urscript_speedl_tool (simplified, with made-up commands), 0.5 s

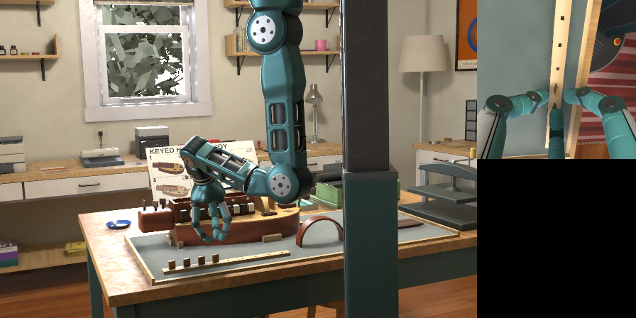R -75 413 1426, 14 99 -9, -8 -8 -99, 21, tips 0 -19 153, 17 10 152, -16 9 152. Base. Camera 503, 0 14 99, 100 3 0

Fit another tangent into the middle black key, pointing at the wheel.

speedl(in_tool([-0.001, 0.014, 0.023, 0.00, 0.00, 0.00]), a=5)
rq_move(219)
set_thumb([0.000, 0.000, 0.000])
set_index([0.000, 0.000, 0.000])
set_middle([0.000, 0.000, 0.000])
set_base([0.000, 0.000, 0.000])
